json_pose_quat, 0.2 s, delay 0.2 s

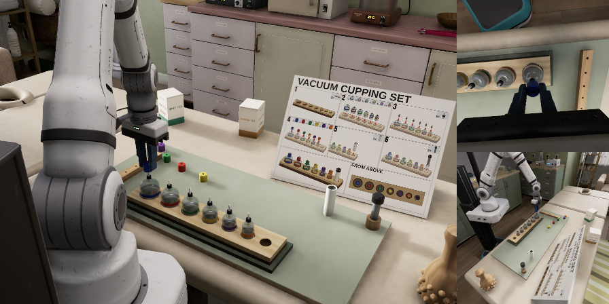R 498 85 136, 0 0 -100, 36 93 0, 22. Base. Camera -394 -309 698, 86 18 -48, 21 -98 1
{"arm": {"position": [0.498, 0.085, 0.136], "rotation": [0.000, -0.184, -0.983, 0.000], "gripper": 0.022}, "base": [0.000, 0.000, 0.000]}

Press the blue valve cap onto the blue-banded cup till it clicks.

{"arm": {"position": [0.499, 0.084, 0.114], "gripper": 0.000}}
